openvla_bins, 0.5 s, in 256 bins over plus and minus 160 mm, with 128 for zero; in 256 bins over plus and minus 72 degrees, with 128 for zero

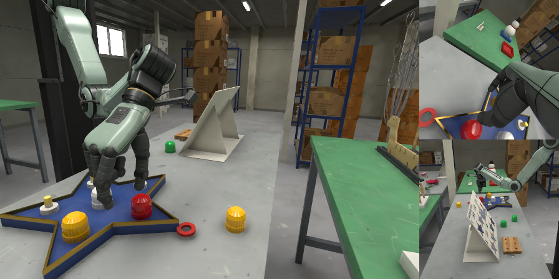R -161 98 435, -4 96 28, -45 24 -86, 36, tips 19 18 149, 20 93 150, 8 51 84, -14 51 73. Base. Camera 330, 3 -96 -28

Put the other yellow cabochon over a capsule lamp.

203 125 144 130 76 113 86 128 128 128 128 128 128 128 128 130 128 127 131 128 128 128
